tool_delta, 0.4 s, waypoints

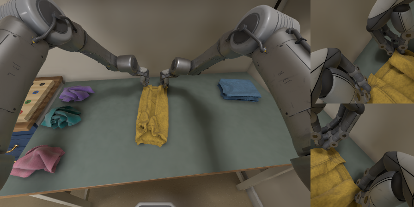R 60 527 658, -1 100 2, -39 -3 92, 0, tips 19 50 132, 26 60 136, 6 59 135, -11 53 132. L -65 505 648, 2 100 4, -39 4 -92, 0, tips 18 -48 133, 25 -59 135, 6 -54 135, -12 -56 131. Base. Head 0 46. Camera 1342, 0 72 69, 100 0 0

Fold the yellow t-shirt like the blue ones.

R498504509500500500507t497487502i499504499m500505500r500510500 L500500500500500500513t498512501i500495500m500489501r500490500 B500500500
